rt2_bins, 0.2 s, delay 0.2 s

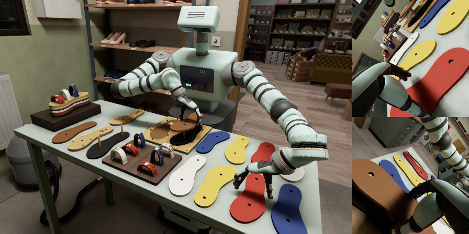R 364 86 85, 3 1 -100, -1 100 1, 65, tips 12 -1 105, 18 76 105, 4 79 105. L 594 410 33, 5 -1 -100, -3 100 -1, 80, tips 13 7 104, 18 -85 105, 3 -86 105. Base. Camera 1151 446 473, -81 -44 -40, -49 87 3

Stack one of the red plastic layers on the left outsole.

0 128 128 122 128 128 128 95 128 128 128 128 128 128 128 128 128 128 128 123 128 128 128 2 128 128 128 128 128 128 128 128 128 128 128 128
